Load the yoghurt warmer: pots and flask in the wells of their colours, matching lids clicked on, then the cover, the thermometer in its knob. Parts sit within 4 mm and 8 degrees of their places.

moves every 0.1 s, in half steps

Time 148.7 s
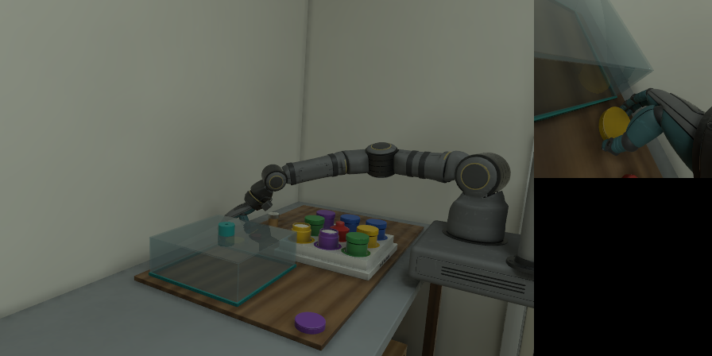C510 R480599535500600500400500510054t513505605i518571605m504571605e584536538

R506482500t502530495i499482498m500491498
R513464497t503540490i499475495m500487497
R532440490t503538490
R555422481t503538489i499473494m501485497
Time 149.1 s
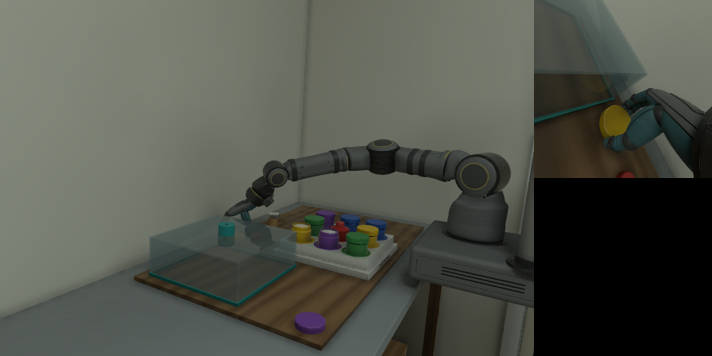C510 R482595534500600500400500510049t513509605i518571605m503570605e585533539

R580416473e567424554
R599420466498500499500m501486497
R610430462
R618436458
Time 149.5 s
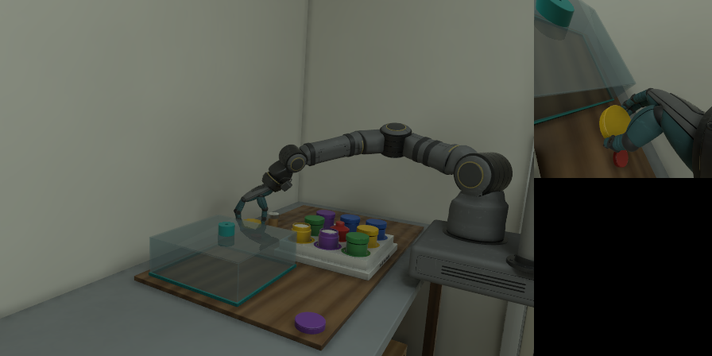C510 R494582529499600500400499510049t513509605i518571605m503570605e596521547

R623444457e593424529
R625448456e594432521
R624454455e594440516
R620460457e590444508
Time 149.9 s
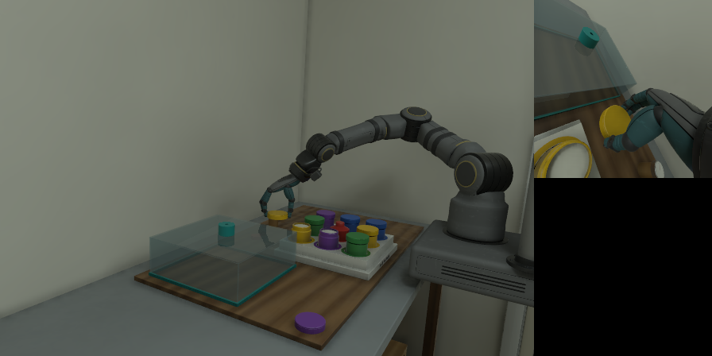C510 R513574523499600500400499510049t513509605i518571605m503570605e611510551

R600474464e574458505
R577488473
R548500483
R523508491
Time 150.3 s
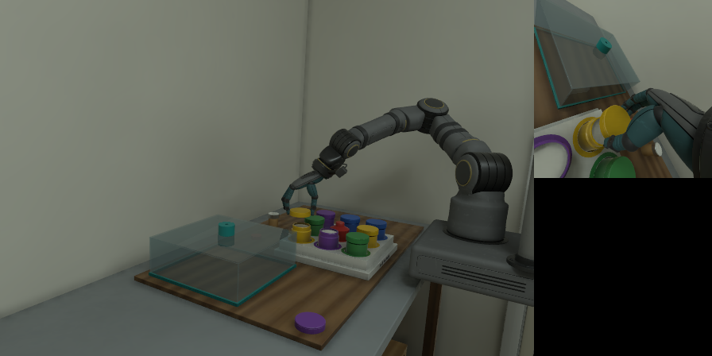C510 R525571518499600500400499510049t513509605i518571605m503570605e621504551

R508508496
R501508498
hold
hold
